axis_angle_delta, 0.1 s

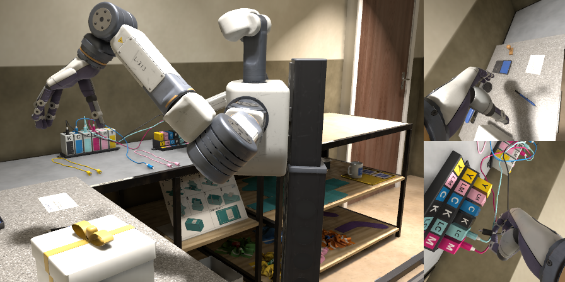R 451 -651 137, 15 -96 -22, 99 15 0, 0, tips 17 36 106, 20 53 108, 7 45 63, -10 43 56, -22 42 51. L 421 460 315, 0 0 -100, -100 0 0, 96, tips 15 12 123, 21 -106 124, 4 -106 125, -13 -107 122, -28 -104 102. Base. Camera 38 1239 458, 11 -97 -22, -99 -12 0

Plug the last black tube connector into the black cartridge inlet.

right position: 0.0 0.1 0.0; rotation: -0.80 -0.31 -0.51 0.5; thumb: 0.1 0.5 -0.2; index: 0.0 -0.4 -0.2; middle: 0.0 0.0 0.1; ring: 0.0 0.0 0.0; little: 0.0 0.0 0.0
left position: 0.0 0.0 0.0
